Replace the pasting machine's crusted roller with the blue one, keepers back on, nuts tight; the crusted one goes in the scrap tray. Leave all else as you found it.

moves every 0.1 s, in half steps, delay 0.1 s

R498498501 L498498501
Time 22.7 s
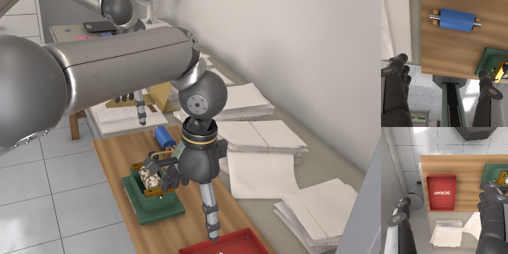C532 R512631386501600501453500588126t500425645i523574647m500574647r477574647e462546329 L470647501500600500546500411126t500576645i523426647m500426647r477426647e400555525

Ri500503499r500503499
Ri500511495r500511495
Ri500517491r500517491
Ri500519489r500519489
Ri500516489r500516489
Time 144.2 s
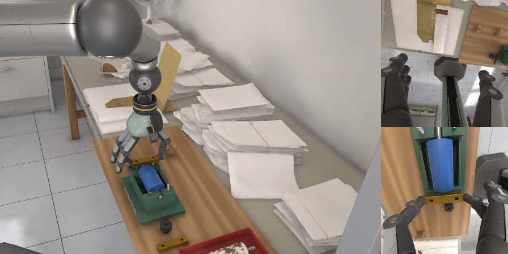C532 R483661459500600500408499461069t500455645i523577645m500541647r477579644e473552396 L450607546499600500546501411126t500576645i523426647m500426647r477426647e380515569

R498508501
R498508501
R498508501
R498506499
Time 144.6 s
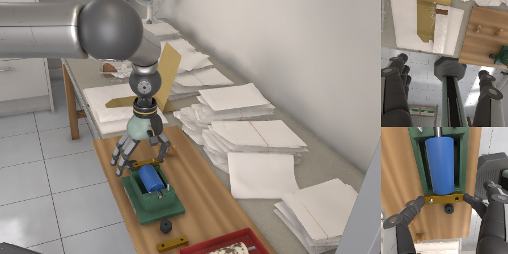C532 R483663459500600500408499461069t500455645i523577645m500541647r477579644e474553397 L450607546500600500546501411126t500576645i523426647m500426647r477426647e380515569

R498502499
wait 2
R498502499t500506500m500491500
R498504499t500501500m500500501
Rt500499500m500501500
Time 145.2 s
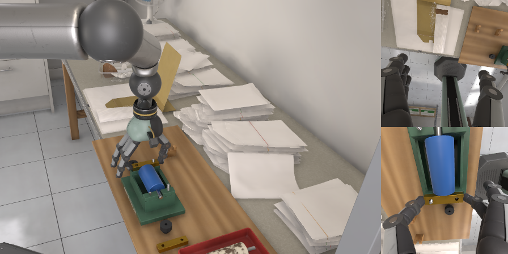C532 R483664459500600500408500461069t500454645i523577645m500541647r477579644e474554397 L450607546500600500546500411126t500576645i523426647m500426647r477426647e380515569

hold
Rt500499500m500500499
R498496501
R498488501
R498478501t500499500m500501500
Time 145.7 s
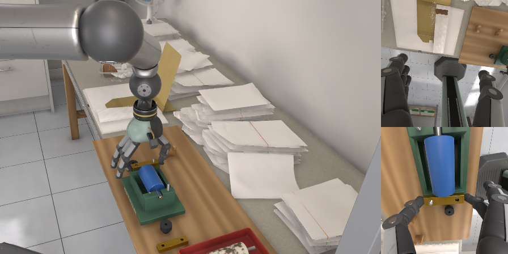C532 R483664459500600499408499461073t500453645i523577645m500543646r477579644e474554397 L450607546499600500546501411126t500576645i523426647m500426647r477426647e380515569

R498466499
R498460494t500498500i500503499r500503499
R503468482t500494500i500514493m500504500r500512494
R511480470t500493500i500517490m500507500r500516490
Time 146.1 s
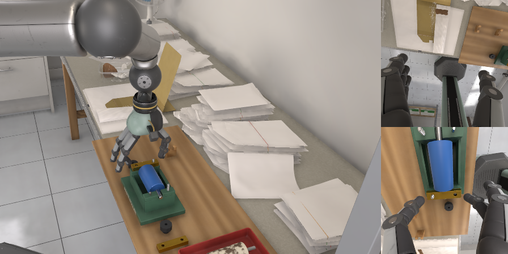C532 R483658459500600500408500461074t500452645i523578645m500544646r477579644e473551395 L450607546499600500546501411126t500576645i523426647m500426647r477426647e380515569

R518492452t500494500i500516489r500515491
R523498434i500512491r500512491e486494450
R532498412t500499500i500509493r500508494
R537496401r500505496
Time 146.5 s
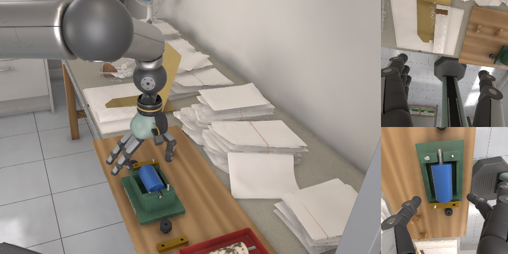C532 R487656448500600500408500461088t500445645i523597634m500550646r477597634e471549385 L450607546499600500546500411126t500576645i523426647m500426647r477426647e380515569

R541498391t500502500i500502498
R540500389500500500500t500502500i500501499r500501499
R538498403
R531498417500500500500i500502498
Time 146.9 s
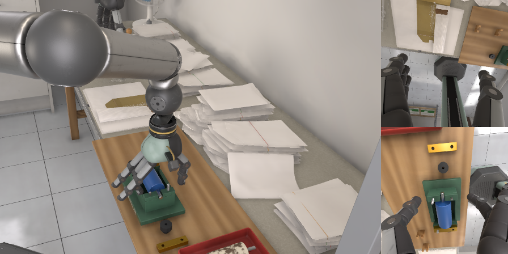C532 R496656425500600500408500461087t500446645i523601631m500551646r477602630e463552368 L450607546500600500546501411126t500576645i523426647m500426647r477426647e380515569

R525502431r500502498
R520510443
R514528461i500503497
R508544477e505530503
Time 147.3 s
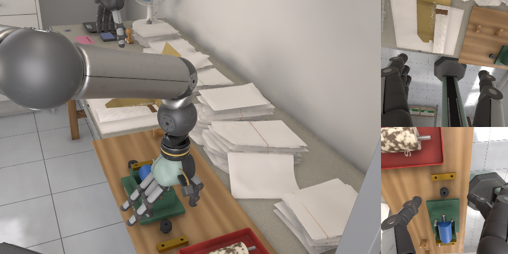C532 R503657409499600500408500461086t500447645i523600631m500551646r477601631e458554359 L450607546499600500546501411126t500576645i523426647m500426647r477426647e380515569

R502554491e507536504
R498558499
R498544501
R498524501
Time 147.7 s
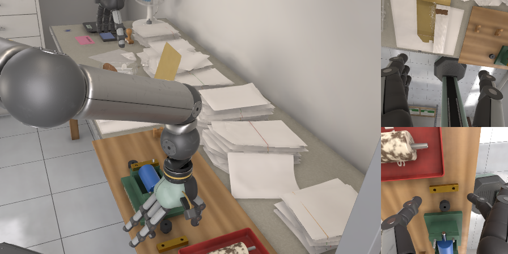C532 R504669405499600500408499461086t500447645i523601631m500551646r477601631e459561360 L450607546499600500546501411126t500576645i523426647m500426647r477426647e380515569

R496510501
R496502501
hold
hold
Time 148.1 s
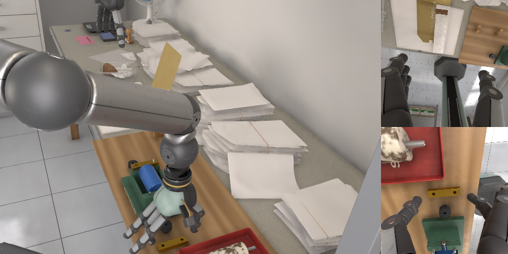C532 R504673405500600500408500461086t500447645i523601631m500551646r477601631e460562360 L450607546500600500546501411126t500576645i523426647m500426647r477426647e380515569

hold
hold
R497496503
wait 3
R499504502
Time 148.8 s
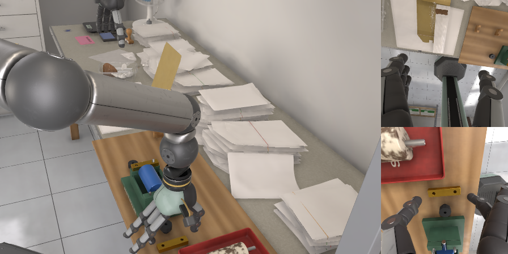C532 R504673405500600500408500461086t500447645i523601631m500551646r477601631e460562361 L450607546499600500546501411126t500576645i523426647m500426647r477426647e380515569

R499512502500498500500t500502500i500502498m500498501r500502498
R498520501m500496501
R498524499t500505500i500500499m500491500r500500499
R498522499t500502500i500503498m500498500r500502498
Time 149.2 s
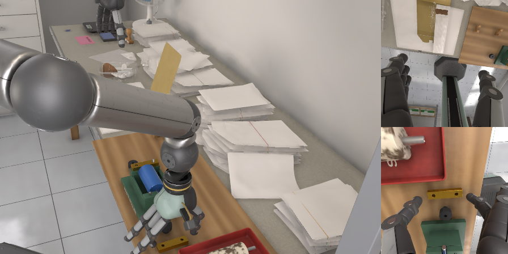C532 R504676406500600500408499460082t500448645i523600632m500548647r477600632e461563362 L450607546499600500546501411126t500576645i523426647m500426647r477426647e380515569

R498516501t500505500m500497500r500503497
Rt500507500m500495500
Rt500509500m500495500
Rt500503500m500501500
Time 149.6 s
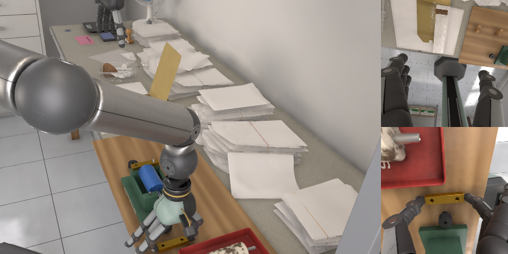C532 R504680405500600500408500460071t500454645i523602629m500543647r477599633e461565363 L450607546499600500546501411126t500576645i523426647m500426647r477426647e380515569

Rt500499500m500496500
Rt500503500i500497503m500488499r500502498
Rt500508500i500494505m500481498r500498501
Rt500510499i500494505r500495504
R498488501t500513499i500494505m500482497r500495504
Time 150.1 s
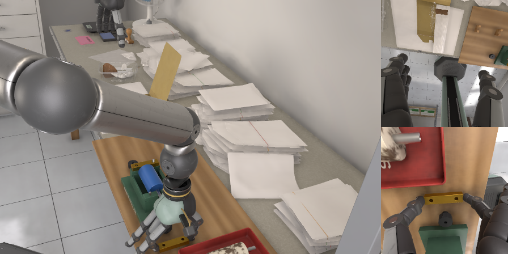C532 R504680405500600500408500460069t500454645i523600631m500541647r477597634e461565363 L450607546499600500546501411126t500576645i523426647m500426647r477426647e380515569

R498476501i500494505r500497502
R498454501i500493505r500498502
R496438499i500494504r500498501
R496428501
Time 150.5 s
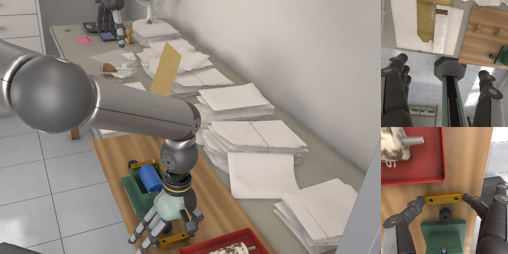C532 R504673405500600500408500460069t500454645i523591638m500540647r477591639e459562360 L450607546499600500546501411126t500576645i523426647m500426647r477426647e380515569

R497430503i500495503
R495438512
R490450524i500495503r500503498
R484468542
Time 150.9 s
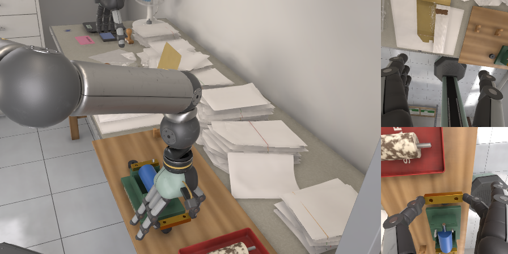C532 R504660406500600500408500460069t500454645i523587641m500540647r477585643e458559358 L450607546499600500546501411126t500576645i523426647m500426647r477426647e380515569

R478484556
R472494572
R468500581
R469500577e528490550
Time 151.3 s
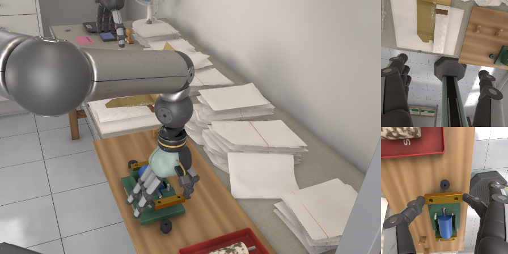C532 R500656418500600500408500460069t500454645i523584643m500540647r477585642e461557363 L450607546499600500546501411126t500576645i523426647m500426647r477426647e380515569

R472500566500502500500e525492545
R481498545
R487498526
R493498512
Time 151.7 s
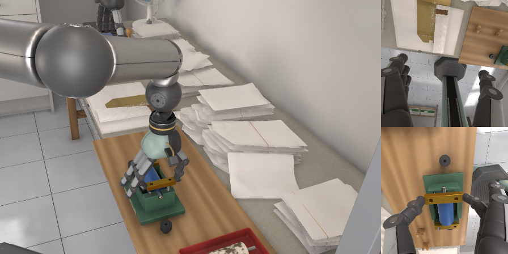C532 R494657433500600500408499461069t500454645i523584643m500540647r477585642e467556373 L450607546500600500546501411126t500576645i523426647m500426647r477426647e381515569

hold
hold
hold
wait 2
R498500499
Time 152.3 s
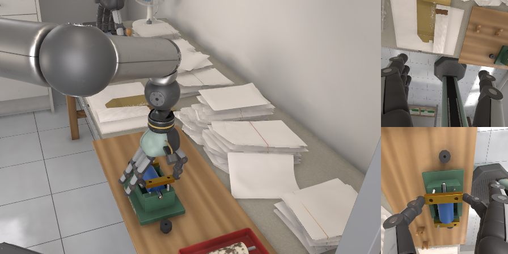C532 R494657434499600500408499461069t500454645i523584643m500540647r477585642e467556373 L450607546499600500546501411126t500576645i523426647m500426647r477426647e381515569

R497504497
R498506499
R498508501
R498508501
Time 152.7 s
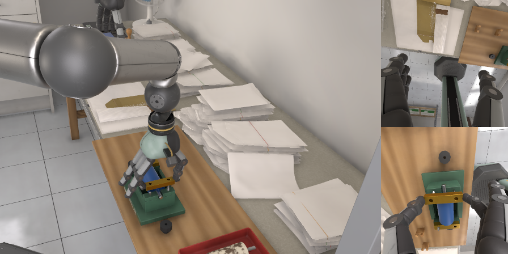C532 R494658434499600500408499461069t500454645i523584643m500540647r477585642e467557373 L450607546499600500546501411126t500576645i523426647m500426647r477426647e381515569

R496508501
R496508501
R498508501
R498506501
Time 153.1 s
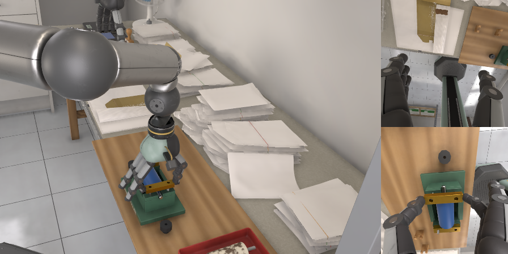C532 R494661434499600500408499461069t500454645i523584643m500540647r477586642e467558373 L450607546499600500546501411126t500576645i523426647m500426647r477426647e381515569

R498506501
R498508501
R496508501
R496508501
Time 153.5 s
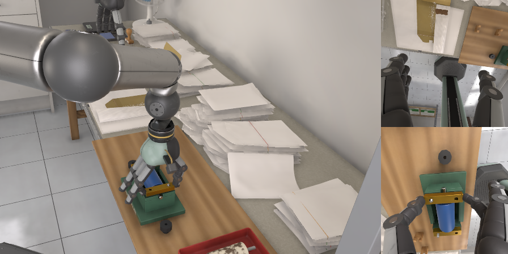C532 R494663434499600500408499461069t500454645i523584643m500540647r477586642e467559374 L450607546499600500546501411126t500576645i523426647m500426647r477426647e381515569

R498506501
R498496501
hold
hold
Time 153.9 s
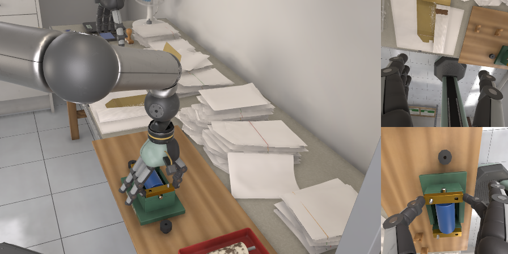C532 R494664434500600500408500461069t500454645i523584643m500541647r477586642e467559374 L450607546500600500546501411126t500576645i523426647m500426647r477426647e381515569

hold
R496498501
hold
Rt500511499i500499500m500483498r500503498
Rt500505500m500492500r500501499
R498500501t500499500i500501500m500500501r500501500
Rm500501500
Rt500499500r500501499
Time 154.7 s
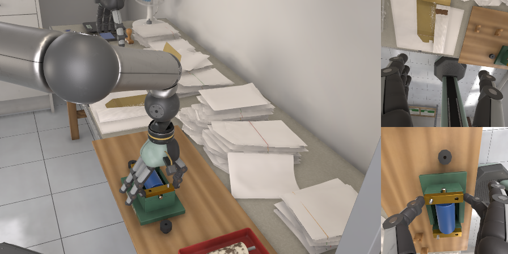C532 R494664434499600500408499461071t500453645i523585643m500542647r477585643e467559374 L450607546499600500546501411126t500576645i523426647m500426647r477426647e381515569

Rt500499500m500500499
Rt500498500i500501499m500501500r500502499
R498494501t500494500i500504497m500506500r500504498
R496484501i500506496m500508500r500509494
R498472499t500496500i500510493m500506500r500511492
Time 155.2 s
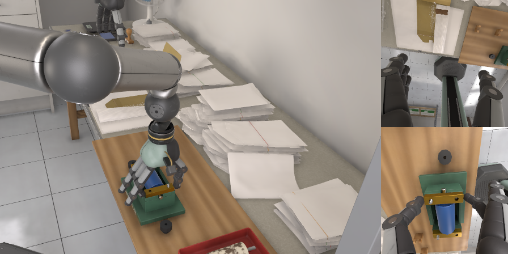C532 R494664434499600500408499461076t500451645i523585642m500545647r477588641e467559374 L450607546499600500546501411126t500576645i523426647m500426647r477426647e381515569

R499464498t500502500i500515488m500501500r500508494
R499466490t500507500m500495500r500509492
R502476479t500510500m500491500
R509486464t500511500m500489500
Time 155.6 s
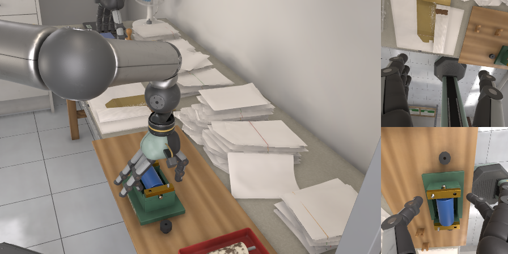C532 R494657433500600500408500461081t500450645i523599632m500548647r477598633e466557372 L450607546499600500546501411126t500576645i523426647m500426647r477426647e381515569

R515494450m500488500
R516502446m500488500
R513508449500498500500t500506500m500490500
R509520458t500508500m500495500
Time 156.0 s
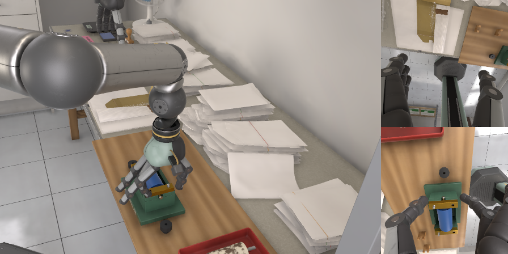C532 R498657421499600500408499461055t500460645i523602629m500533647r477599633e462558363 L450607546499600500546501411126t500576645i523426647m500426647r477426647e381515569

R507534473t500503500m500499500
R503546487t500504499i500499501m500493498r500503497
R499552496t500502500i500501500m500498500r500504496e509514512
R498544501t500505500m500499500e511512516
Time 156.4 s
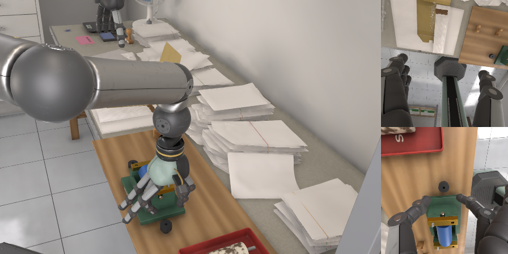C532 R500664416499600500408499460046t500465645i523602629m500529647r477598633e461560363 L450607546500600500546501411126t500576645i523426647m500426647r477426647e381515569

R499528502t500503500i500499501m500496500r500504496e509508512
R496514501t500507498i500495504m500489497r500502499
R496504499t500502500i500499500m500501500r500505496
Ri500502499r500504496
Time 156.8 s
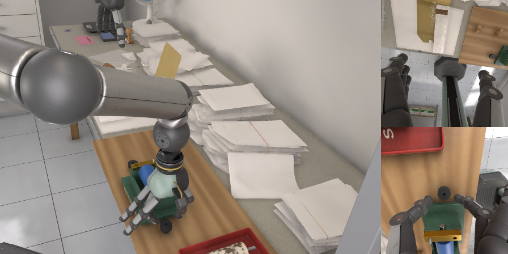C532 R500671416499600500408499460036t500469645i523601630m500523646r477598633e462562365 L450607546500600500546501411126t500576645i523426647m500426647r477426647e381514569

Rr500503497
hold
R499500502
R499506502
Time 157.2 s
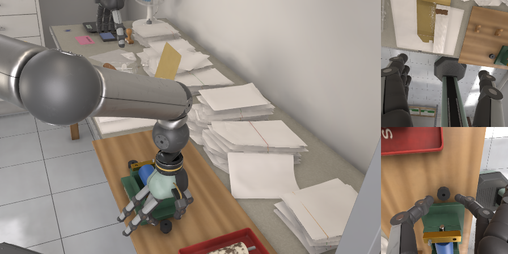C532 R500671416500600500408499460039t500470645i523603629m500527646r477602629e462562364 L450607546499600500546501411126t500576645i523426647m500426647r477426647e381515569

R499516502t500504500m500497500
R499524502t500503499i500499501m500496499r500499501
R499524502t500506499i500495504m500491498r500495504
R498518501t500502500i500499500m500498500r500501500
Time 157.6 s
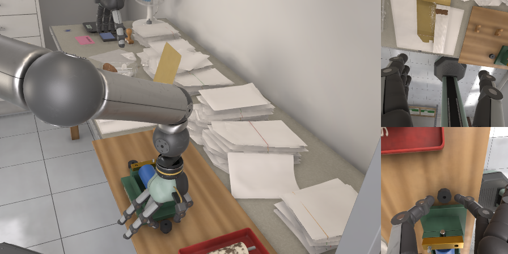C532 R500676416499600500408499460034t500473645i523602629m500524646r477602630e464564366 L450607546499600500546501411126t500576645i523426647m500426647r477426647e381515569

R498510501t500504500i500501499m500497501
Rt500504500m500498501
Rm500496501
Rt500504500
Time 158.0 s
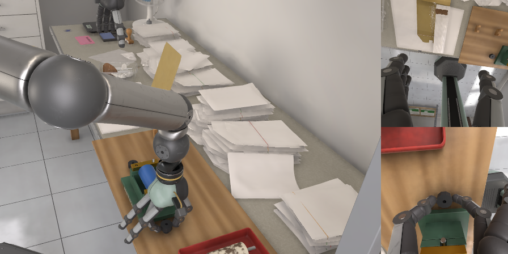C532 R500678416500600500408499460027t500476644i523602629m500521646r477602629e464565367 L450607546499600500546501411126t500576645i523426647m500426647r477426647e381515569

Rt500501500m500497499
Rt500505498i500496503m500491496r500496503
Rt500508497i500494505m500485494r500494505
R496492501t500510497i500494505m500485494r500494505
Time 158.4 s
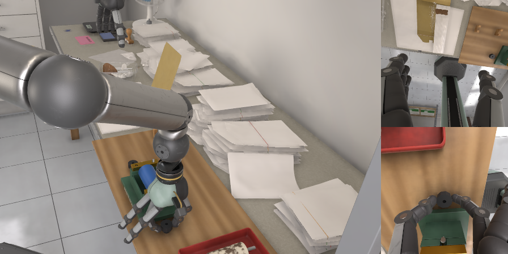C532 R500678417500600500408499460024t500477645i523602630m500519646r477602630e464565367 L450607546499600500546501411126t500576645i523426647m500426647r477426647e381515569

R496482499t500510497i500494505m500485495r500494505
R498462499i500494505r500494505
R498442501i500493505r500493505
R498430501i500493504r500493504
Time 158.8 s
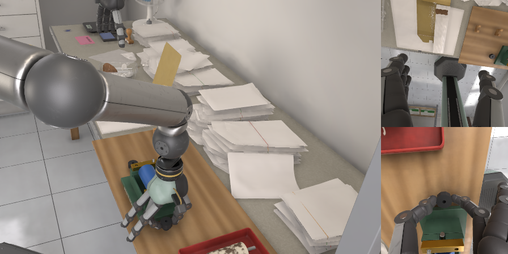C532 R500674416500600500408500460023t500478644i523594636m500518646r477594636e463564365 L450607546499600500546501411126t500576645i523426647m500426647r477426647e381515569

R498424501500498500500i500493504r500493504
R497432505500472500500i500493504r500493504
R498440515500436500500i500493504r500493504e502468506
R499456525500412500500i500493504r500493503
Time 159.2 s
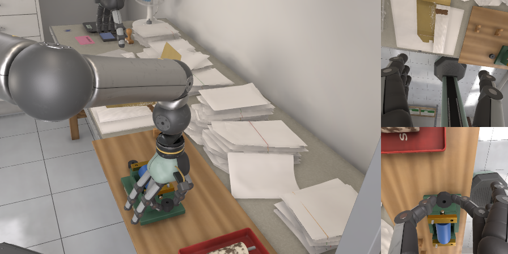C532 R500659417500600500412500452023t500478644i523586641m500518646r477586641e461559362 L450607546499600500546501411126t500576645i523426647m500426647r477426647e381515569

R499472534500404500500
R498486540501400502500r500496502
R497494542501400502500
R498498544500400500500e523484546
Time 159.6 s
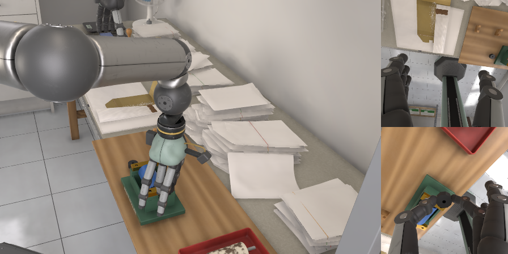C532 R500652424500600500465500406023t500478644i523579645m500518646r477579644e463554366 L450607546499600500546501411126t500576645i523426647m500426647r477426647e380515569

R498498546500398500500e521480548
R497498542500414500500e518484543
R497500534500442500500
R498504523502464499500
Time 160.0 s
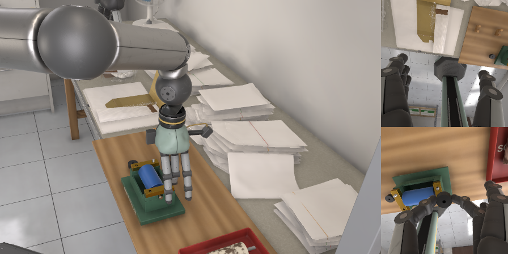C532 R500652433500600500536500407023t500478644i523579645m500518646r477577645e467550375 L450607546499600500546501411126t500576645i523426647m500426647r477426647e381515569

R496512509502484499500
R496510501500496500500
hold
hold
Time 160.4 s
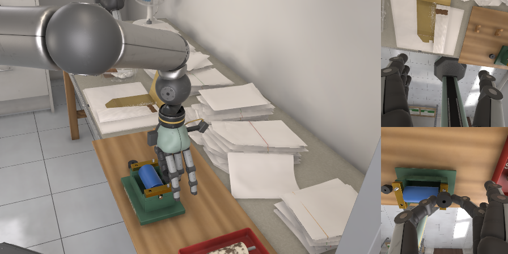C532 R500655436500600500551500414023t500478644i523579645m500518646r477577645e468551378 L450607546499600500546501411126t500576645i523426647m500426647r477426647e381515569

hold
R499500502
R501502502
R501504502
R498506501
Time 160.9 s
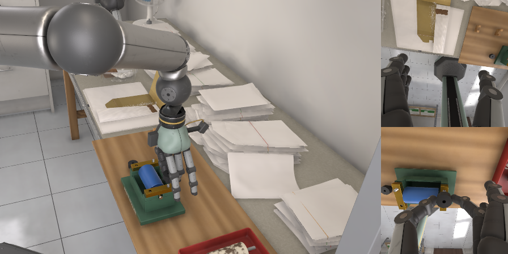C532 R500655437500600500551500414023t500478644i523579645m500518646r477577645e468551378 L450607546500600500546501411126t500576645i523426647m500426647r477426647e381515569

R498508501
R498508501
R498506501
R496504501
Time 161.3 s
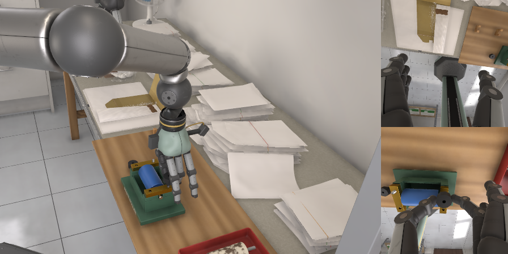C532 R501657437500600500551500414023t500478644i523579645m500518646r477577645e469552379 L450607546499600500546501411126t500576645i523426647m500426647r477426647e381515569

R496504499
R498498501
R498498499
hold
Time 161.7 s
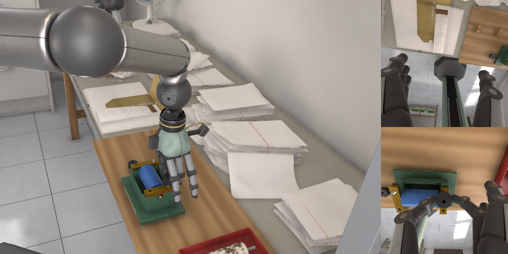C532 R501657437500600500551500414023t500478644i523579645m500518646r477577645e469552379 L450607546500600500546501411126t500576645i523426647m500426647r477426647e381515569

hold
hold
hold
R499500502
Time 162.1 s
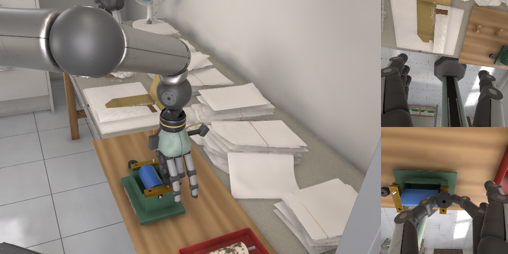C532 R501657437500600500551500414022t500478644i523579645m500518646r477577645e469552379 L450607546499600500546501411126t500576645i523426647m500426647r477426647e381515569

R501500504
R499500504
R495502504
R490500503
